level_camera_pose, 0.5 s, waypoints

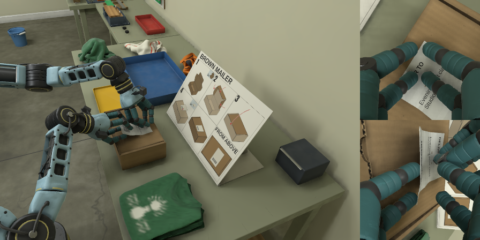R -182 624 686, 62 60 50, 56 -79 25, 16, tips 18 -7 130, 19 25 131, -19 26 131, -19 -10 130. L -108 628 734, 48 83 -30, -56 3 -83, 4, tips 19 10 131, 19 -10 131, -19 -10 131, -19 9 131. Base. Camera 1579, 2 64 77, 100 -2 0
R455656422562560550556421525016t500500500i500500500m500500500r500500500 L473657433548583470444503417004t500500500i500500500m500500500r500500500 B500500500

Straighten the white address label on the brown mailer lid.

R453656421562561550556421525016i500501500m500500501 L473659434547583470444502417004m500501500r500507502
